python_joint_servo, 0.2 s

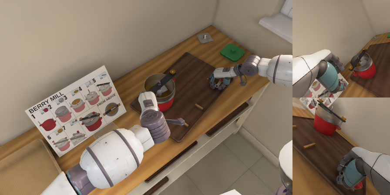R joints 93 57 -98 94 84 -32 -6, 743 -262 32, 3 1 -100, 74 68 3, 15, tips 22 39 153, 34 73 154, 9 76 154. L joints 105 72 -92 142 33 -70 77, 579 220 280, 31 -1 -95, -95 6 -31, 37, tips 21 -29 153, 34 -86 155, 9 -87 155. Torso joints 524. Base. Camera 65 381 1146, 54 -17 -82, -32 -95 -2
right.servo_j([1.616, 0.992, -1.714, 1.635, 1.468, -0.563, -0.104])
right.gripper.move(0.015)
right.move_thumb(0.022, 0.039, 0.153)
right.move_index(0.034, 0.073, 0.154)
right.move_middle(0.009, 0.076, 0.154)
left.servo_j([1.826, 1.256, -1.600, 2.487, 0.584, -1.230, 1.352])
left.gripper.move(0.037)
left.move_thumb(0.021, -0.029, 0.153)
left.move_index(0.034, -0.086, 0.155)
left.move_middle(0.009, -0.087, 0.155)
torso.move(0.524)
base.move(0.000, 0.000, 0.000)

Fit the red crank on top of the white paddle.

right.servo_j([1.638, 0.996, -1.724, 1.649, 1.471, -0.575, -0.091])
right.gripper.move(0.000)
right.move_thumb(0.022, 0.052, 0.149)
right.move_index(0.033, 0.068, 0.153)
right.move_middle(0.009, 0.069, 0.151)
left.servo_j([1.823, 1.257, -1.602, 2.486, 0.581, -1.228, 1.353])
left.gripper.move(0.038)
left.move_index(0.034, -0.087, 0.155)
torso.move(0.525)
